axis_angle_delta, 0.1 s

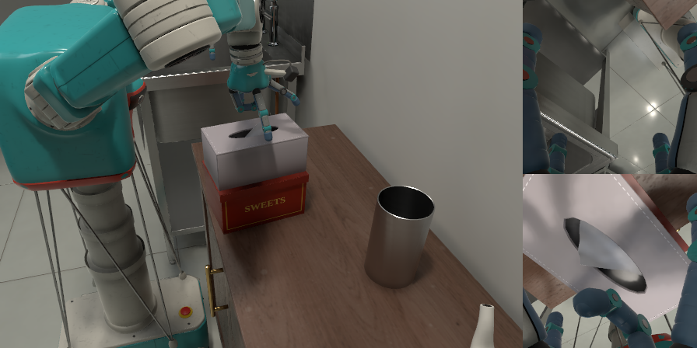R 375 -238 227, 8 0 -100, -99 -12 -8, 66, tips 0 -97 106, 78 0 120, 0 -17 79, -79 0 120. L 352 192 247, 0 0 -100, 0 -100 0, 126, tips 0 73 123, 73 0 123, 0 -73 123, -73 0 123. Camera 192 -976 613, 22 80 -56, 96 -26 0

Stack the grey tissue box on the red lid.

right position: -1.9 -0.1 3.9; rotation: -0.51 0.86 0.10 0.1; gripper: 6.6; thumb: 0.0 -0.1 -0.1; index: 0.0 0.0 0.0; middle: 0.0 0.0 0.0; ring: -0.1 0.0 0.0
left position: 0.0 0.0 0.0; rotation: -0.04 -1.00 0.03 0.1
